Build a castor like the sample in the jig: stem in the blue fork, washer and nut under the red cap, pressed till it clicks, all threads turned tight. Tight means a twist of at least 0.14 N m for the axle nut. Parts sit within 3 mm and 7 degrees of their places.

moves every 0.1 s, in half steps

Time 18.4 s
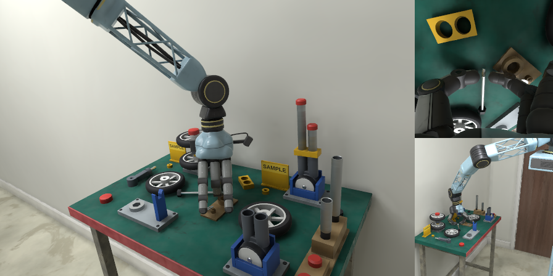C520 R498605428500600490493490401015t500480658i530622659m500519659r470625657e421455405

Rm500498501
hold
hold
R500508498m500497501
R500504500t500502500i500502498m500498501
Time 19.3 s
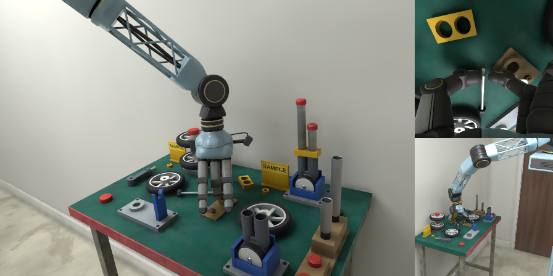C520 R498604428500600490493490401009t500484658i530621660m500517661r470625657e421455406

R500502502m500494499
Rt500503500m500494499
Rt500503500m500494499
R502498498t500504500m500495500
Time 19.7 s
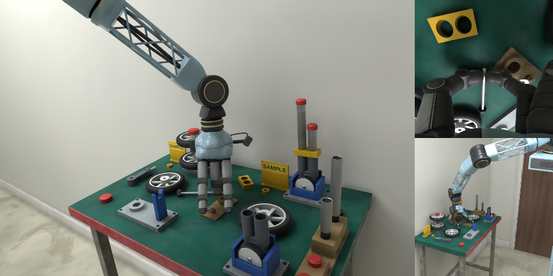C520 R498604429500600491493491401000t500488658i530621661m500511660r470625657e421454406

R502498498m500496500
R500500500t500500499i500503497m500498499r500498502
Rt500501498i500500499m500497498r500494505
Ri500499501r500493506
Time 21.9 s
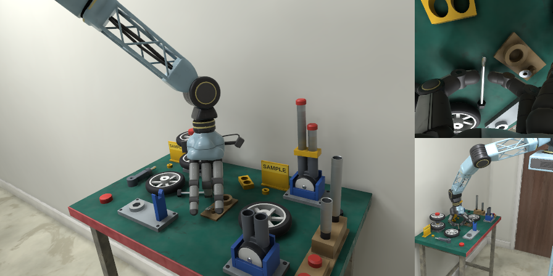C520 R492606428499600490494490401013t500481658i530624657m500517660r470622659e417454406

hold
Rt500499501
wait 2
Rt500499502
Rt500501502m500498500r500502498
Rt500504501m500495500
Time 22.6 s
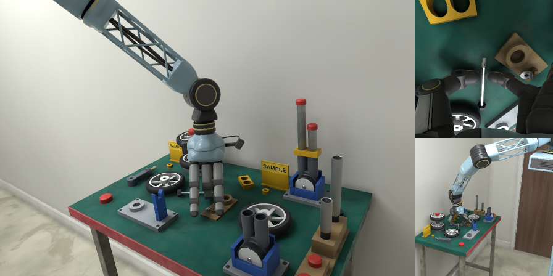C520 R492606429499600491494491401011t500481658i530624657m500516660r470622659e417454406

Rm500495500
R500502498498500500500t500504500m500495500r500503497
R500500498t500504501m500495500
Rm500495500
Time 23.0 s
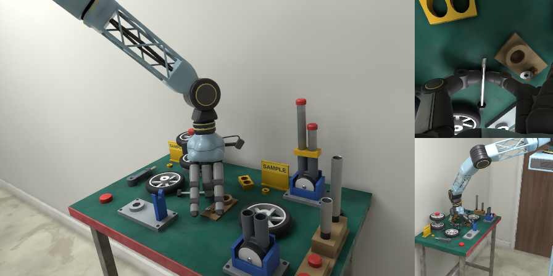C520 R492606428499599490494490401003t500485658i530624657m500511661r470621660e417454406

R500500500t500499500m500499499
Rt500500498i500497502m500496497r500502499
Ri500494505r500498502
Rt500502499i500493506m500495498r500496503
R500500500i500492506m500496499r500494505
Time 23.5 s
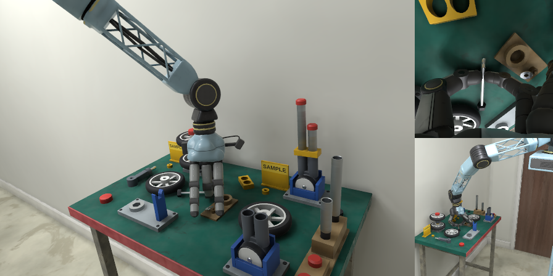C520 R492606428499599490494490401001t500485657i530620661m500510660r470620661e417454406

Ri500492506r500494504
Ri500492505r500494504
R500498500t500503499i500492505m500496498
R500488500i500492505r500493505
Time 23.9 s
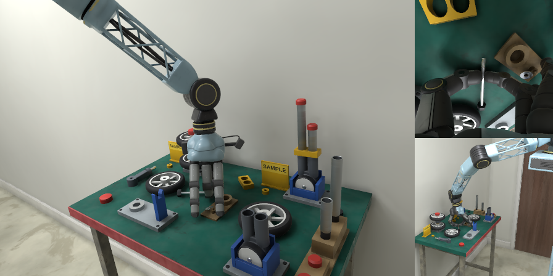C520 R492606428499599490494490401001t500486657i530610668m500509660r470613666e417454406

R500476500i500493504r500492505
R500470500i500495503m500495498
R500472500t500504498i500494503r500494503
R500484498i500493504r500494503
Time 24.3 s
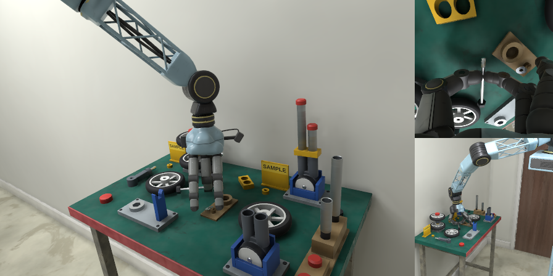C520 R492600428499599490494490401000t500486658i530603672m500509660r470605671e416450407

R500494500i500493504m500495497r500493504
R500500500i500494503r500493504
hold
hold
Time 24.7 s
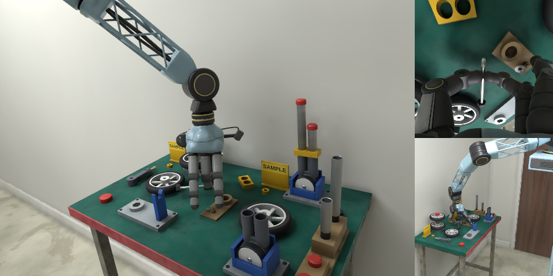C520 R492600428499599490494490401000t500486658i530596676m500509660r470597675e416449408

Re518482503
Re538468505
Re546458504
Re548460502
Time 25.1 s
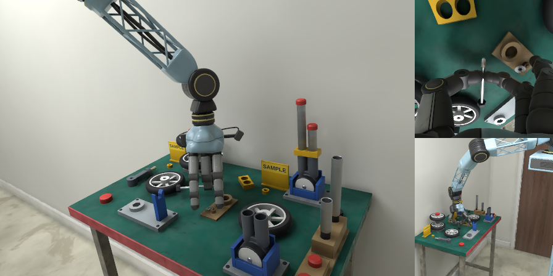C520 R492600428499599490494490401000t500486658i530595676m500509660r470596676e422444408

Re548462500
Re546466498
R500498498e548468496
Re548470494
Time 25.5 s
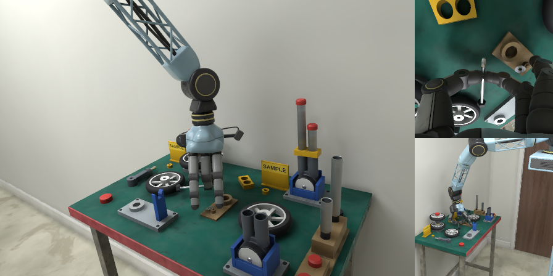C520 R492600428499599490494490401000t500486658i530595676m500509660r470596676e431437408

Re544476494
Re540480493
Re542480491
Re546480490
